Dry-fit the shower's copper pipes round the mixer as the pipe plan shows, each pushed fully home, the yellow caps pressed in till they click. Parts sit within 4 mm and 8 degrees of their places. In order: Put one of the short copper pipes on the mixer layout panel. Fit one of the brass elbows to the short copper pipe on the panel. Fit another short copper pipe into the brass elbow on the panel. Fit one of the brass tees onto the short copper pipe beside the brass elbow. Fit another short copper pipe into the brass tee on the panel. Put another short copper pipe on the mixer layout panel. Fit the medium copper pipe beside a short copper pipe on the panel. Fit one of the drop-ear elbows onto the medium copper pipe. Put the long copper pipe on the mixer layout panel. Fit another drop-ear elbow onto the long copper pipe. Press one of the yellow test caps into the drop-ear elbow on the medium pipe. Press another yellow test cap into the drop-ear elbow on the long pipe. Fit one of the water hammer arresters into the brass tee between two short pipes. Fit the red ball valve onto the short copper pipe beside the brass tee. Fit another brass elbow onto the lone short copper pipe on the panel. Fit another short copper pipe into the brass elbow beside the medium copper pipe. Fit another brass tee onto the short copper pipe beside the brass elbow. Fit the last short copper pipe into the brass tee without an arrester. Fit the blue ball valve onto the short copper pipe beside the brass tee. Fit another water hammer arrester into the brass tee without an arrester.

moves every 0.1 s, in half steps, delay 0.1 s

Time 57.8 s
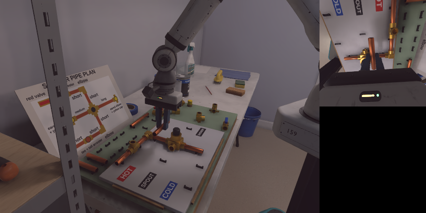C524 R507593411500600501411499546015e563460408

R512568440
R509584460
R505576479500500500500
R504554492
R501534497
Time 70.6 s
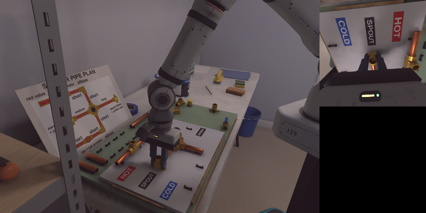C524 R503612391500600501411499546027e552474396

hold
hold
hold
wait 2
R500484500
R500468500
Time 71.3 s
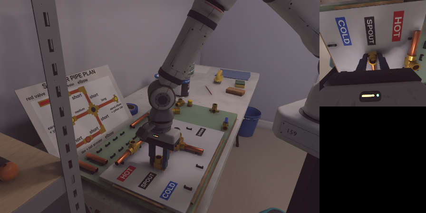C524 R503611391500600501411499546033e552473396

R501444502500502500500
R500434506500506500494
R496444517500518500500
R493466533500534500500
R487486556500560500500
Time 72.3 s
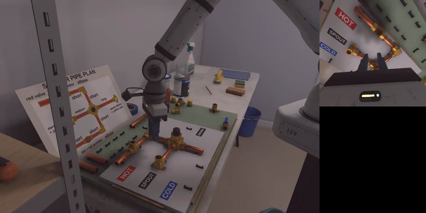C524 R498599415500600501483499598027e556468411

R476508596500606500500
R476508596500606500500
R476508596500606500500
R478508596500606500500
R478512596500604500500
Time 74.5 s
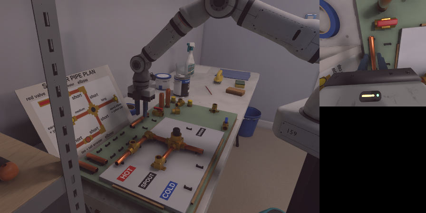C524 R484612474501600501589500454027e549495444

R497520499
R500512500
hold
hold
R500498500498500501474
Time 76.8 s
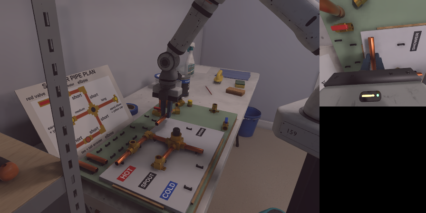C524 R516603456499600500589501454015e564467436

R593492452
R571506462
R545532477
R521550488498500501500
R507550497
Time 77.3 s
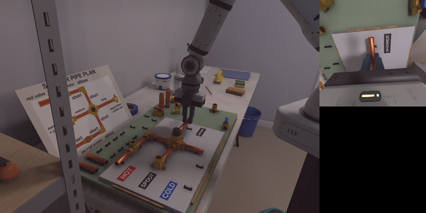C524 R532607448500600500589500454015e567463434

R503534501
R500518500
R500510500
hold
R500502500
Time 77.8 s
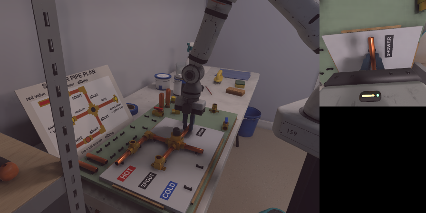C524 R533612448499600499589500454015e564466435

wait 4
R499502498
R498502494
R495502491
R494502489
R494502489
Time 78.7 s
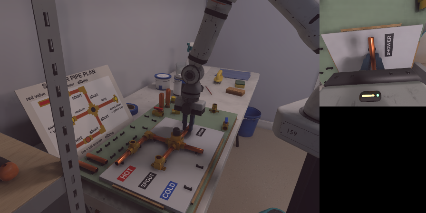C524 R532612447500600500589500454015e563466434

R496502489
R493502488
R493502488
R494502489
R496502491
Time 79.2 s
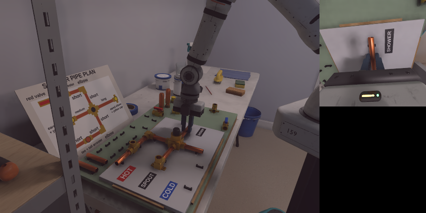C524 R531612444500600500589500454015e563467433

hold
hold
R500500500
hold
hold
R500500500500500500500
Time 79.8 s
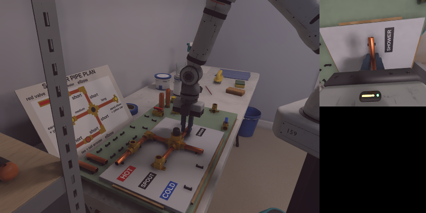C524 R530612444500600499589500454015e563467432

hold
hold
R500500500500500500514
R500500500500500500509
hold
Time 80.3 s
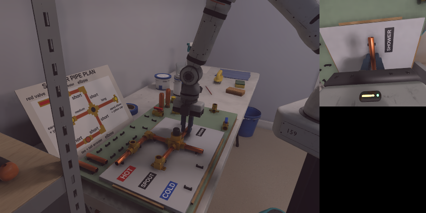C524 R530612444500600500589500454022e562467432

hold
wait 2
R503486503
R509474512
R524470536500498500500
R543478563500496500500
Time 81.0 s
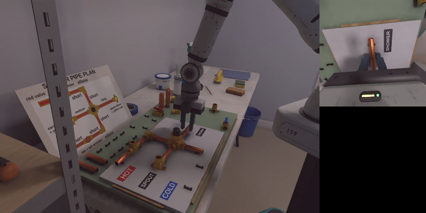C524 R532608447500600500589500455024e566464433

R562486590500494500500
R574492607500492500511
R582494615500492500500
R582496616502492499500
R580496617502492499500
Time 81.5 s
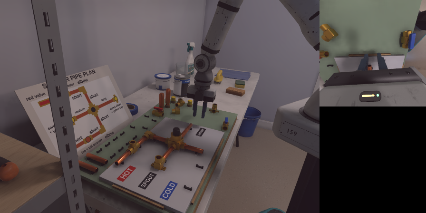C524 R550606472499600499592500460035e579461450

R580496617501492497500
R578496610501494497500
R570496602502494499500
R559498583502494499500
R546500566
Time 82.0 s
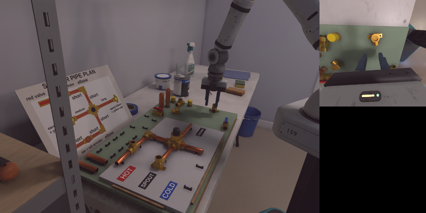C524 R568605498500600500594500466035e592463464

R530502544
R519504527502498499500
R508504514
hold
R500500500
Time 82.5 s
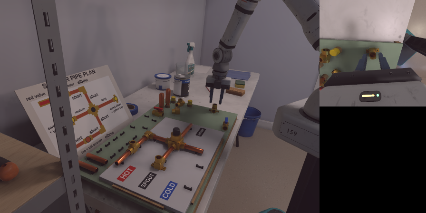C524 R572606505500600501594500467035e595464468

hold
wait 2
R500510500500498500500
R500524500
R498538501
R498542501500498500500
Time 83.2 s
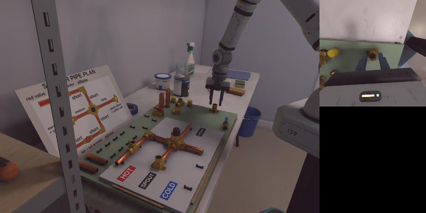C524 R573610505500600500595500468035e594467470

R499534498
R500522500
hold
hold
R500500500
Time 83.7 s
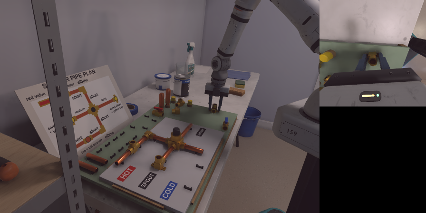C524 R572615505500600501595500469035e592471473

R499500498500500500465
hold
hold
hold
hold
hold
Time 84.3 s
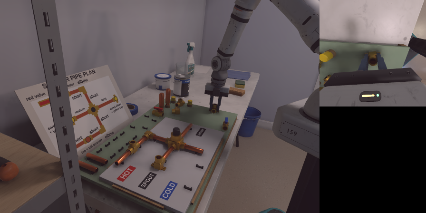C524 R572615505500600501595500469024e592471473

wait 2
R496488495
R491476486500502500500
R471470464500504500500
R451474437500508500500
R430480411500510500500
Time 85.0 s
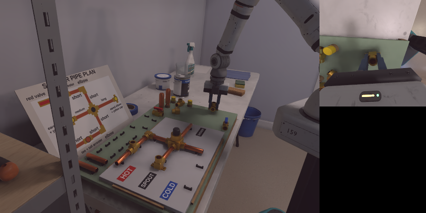C524 R567610498500600501594500466024e590467467

R418482396500510500500
R415482389498510501500
R417484392498512501500
R425486404498510501500
R437492419498508501500
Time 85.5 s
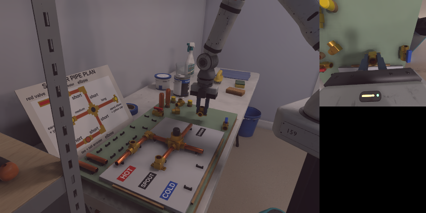C524 R547606472500600501591500458024e577462449

R454508440498506501500
R470524460
R484530480500502500500
R495524491500502500500
R500516500
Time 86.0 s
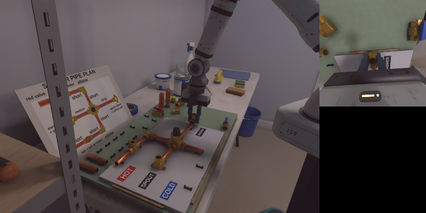C524 R540611463500600500589500455024e570466445

R501510502
hold
R500502500
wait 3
R499502498
R498502494
R495500491
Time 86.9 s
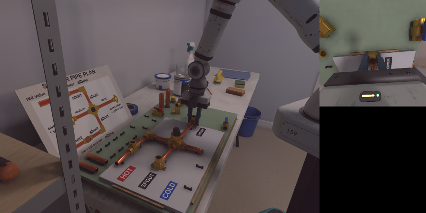C524 R540612463500600500589500454024e569466445

R494500489
R494500489
R496500489
R496500489
R496500491
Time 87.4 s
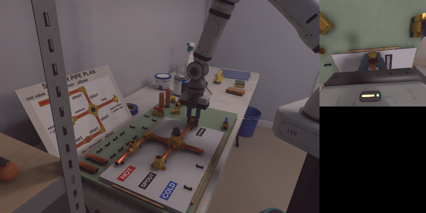C524 R539612461500600500589500454024e568466443

R495500491
R495500491
R495500491
hold
R500500500
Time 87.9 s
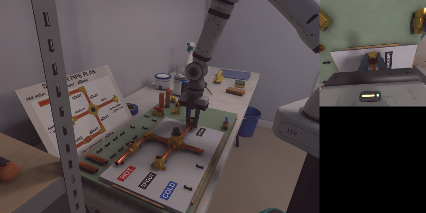C524 R538612459500600501589500454024e567466442

hold
hold
hold
hold
hold
R500500500500500500514
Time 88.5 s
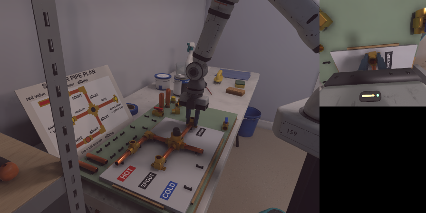C524 R538612459500600500589500454024e568466442

R500500500500500500509
hold
hold
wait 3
R500484500
R500468500
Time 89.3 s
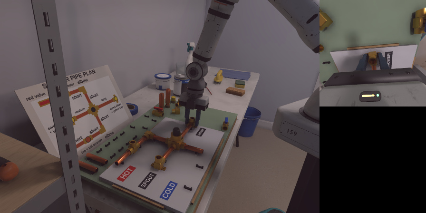C524 R538611459500600500589500454033e568466442

R501448504500498500500
R503442514500494500503
R504456544500484500500
R507480574500472500500
R510500607500460500500
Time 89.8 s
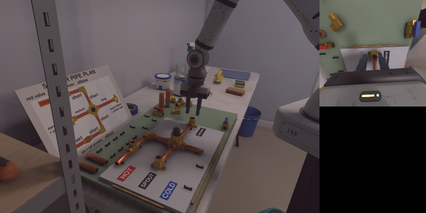C524 R539601467500600501593500464036e575460443

R513508630500452500500
R514510640500448500500
R513512643500448500500
R512510634502450499500
R512510622502454499500
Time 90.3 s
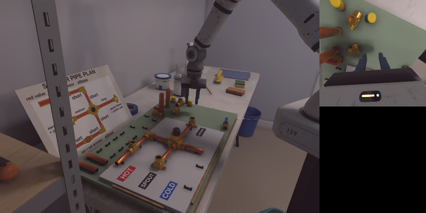C524 R542603500500600500600500506036e580469461

R508510602502460499500
R507510581502470499500
R505508554502480499500
R504508533500488500500
R501504515500494500500
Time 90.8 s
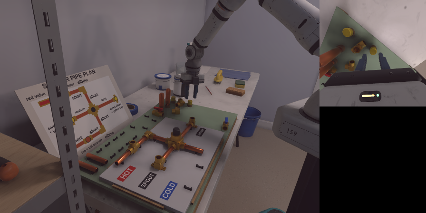C524 R543605518501600500596499529036e582477470

hold
hold
hold
hold
R499516498
R499532498
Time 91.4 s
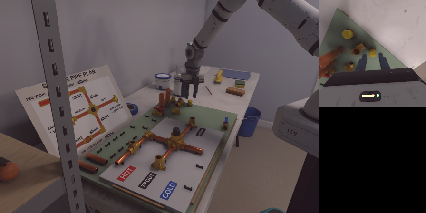C524 R543606519501600500595499530036e582478471

R499538498
R500530500
R500516500
hold
hold
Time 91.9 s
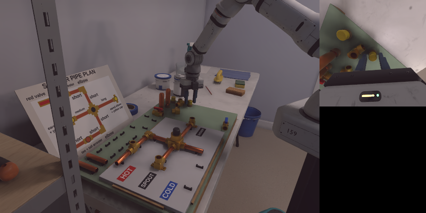C524 R543613519501600500595499530036e580482473

R500500500500500500465
hold
hold
hold
hold
hold
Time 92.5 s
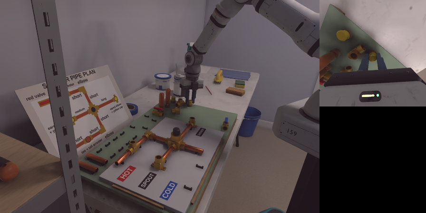C524 R543613519501600500595499530022e580482473

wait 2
R499486498
R498472494
R493460475
R485458450
R473462418
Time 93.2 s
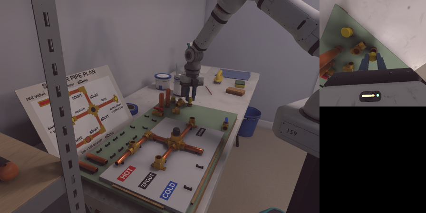C524 R542606514500600501595499530022e580476468

R466470393
R460474376
R458474371
R460474370
R459474368
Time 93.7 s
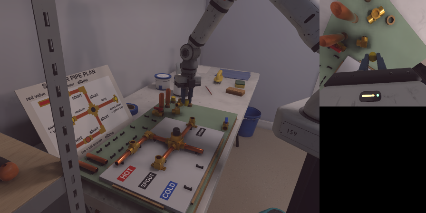C524 R532599485500600501595499530022e575465451

R459474368
R457474369
R460474370
R460474370
R457474369
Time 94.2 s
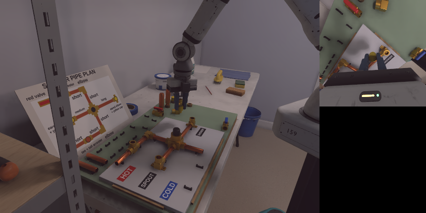C524 R522593452500600501595499530022e571458431

R457476369
R457478369
R457482369
R457500369
R458518371
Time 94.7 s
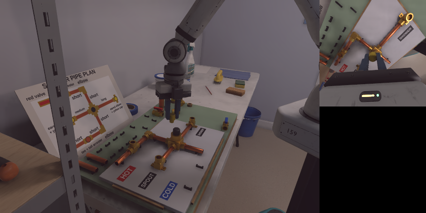C524 R512588419500600501595499530022e568456412

R461530380
R465530391
R473528412
R478526431
R486522456
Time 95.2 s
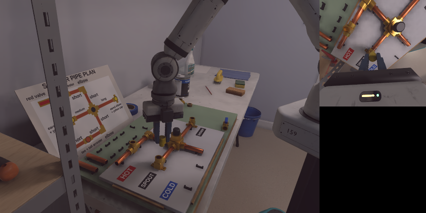C524 R504596394500600501595499530022e561463399

R491518476
R496510491
hold
hold
hold
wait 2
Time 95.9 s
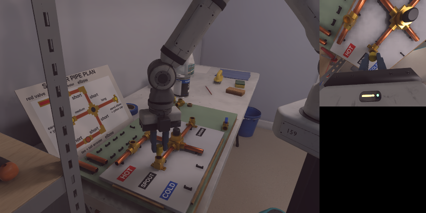C524 R503598391500600500595500530022e559465397

R500500500
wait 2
R500500500
R500504500
R500506500
R500508500
R500508500
R500510500
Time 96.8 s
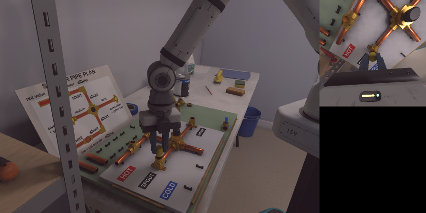C524 R503600391500600500595500530022e558466397

R498510501
R500512500
R500512500
R500514500
R500512500
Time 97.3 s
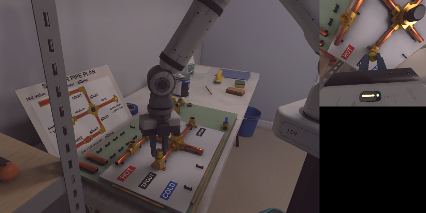C524 R503603391500600500595500530022e556468397

R500512500
R500512500
R500500500
hold
hold
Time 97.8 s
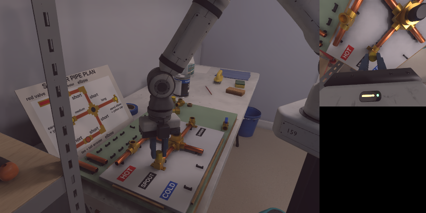C524 R503603391500600500595500530022e556468397

hold
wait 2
R501498502501500502515
R501498502501500502510
hold
R500498500
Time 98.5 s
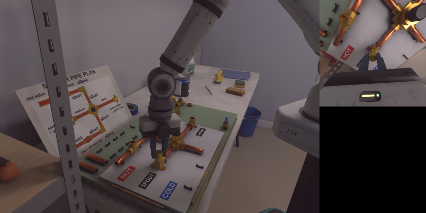C524 R503603391499600501595501530029e556468397

hold
hold
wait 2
R501486502
R501472504
R503458518500498500500
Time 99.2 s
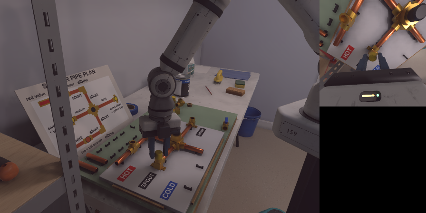C524 R503602391499600501595500530032e558466397

R507458536499498498503
R510464571499496498500
R514476599500494500500
R516482622500494500500
R519484630500494500500
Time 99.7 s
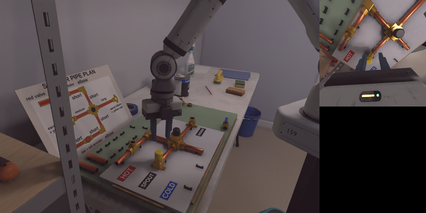C524 R505593407499600500594500534035e563461408

R521488635502494499500
R521492635502492499500
R519494636502492499500
R517494637500492500500
R519494636502492499500
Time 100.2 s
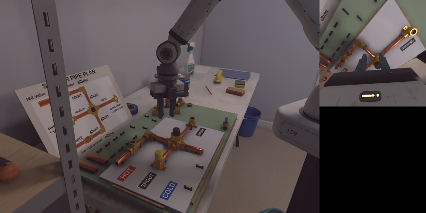C524 R510591440500600500592500539035e567460426

R519494636502492499500
R518494634502494499500
R518492634500494500500
R519494636500494500500
R519494636502492499500
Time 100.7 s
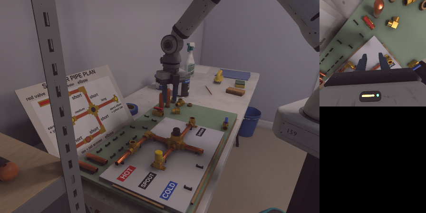C524 R515589474500600500589500545035e571464444

R519494636502492499500
R518494634503492501500
R518494632503494501500
R517496626502494499500
R516506610500494500500
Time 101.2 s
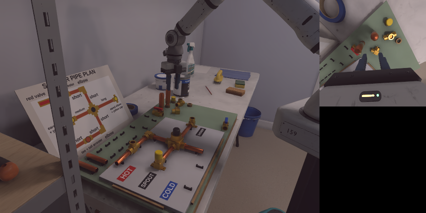C524 R519588508500600501586499550035e574473460

R513520591500494500500
R510548571
R507570553502498499500
R505578537
R504566526
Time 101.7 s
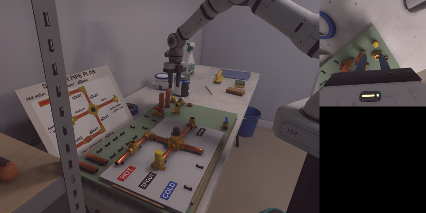C524 R522598527501600500585499553035e573488471

R501546515
R501530508501498502500
R499514503
hold
R500500500
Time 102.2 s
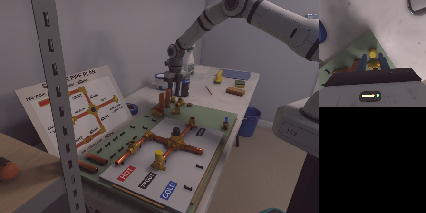C524 R522607530500600501584500554035e572493474

hold
hold
R500512500
R499524498
R501530497
R500522500
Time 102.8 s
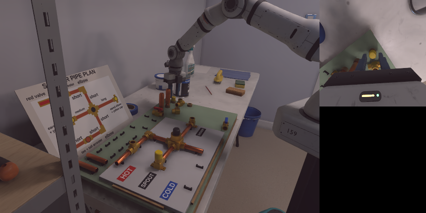C524 R522610530500600501584500554035e572496475

R500512500
hold
R500502500
R500500500500500500465
hold
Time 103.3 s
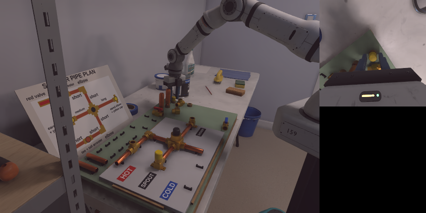C524 R522613530500600501584500554035e571497475

hold
hold
hold
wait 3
R502484499
R502466493
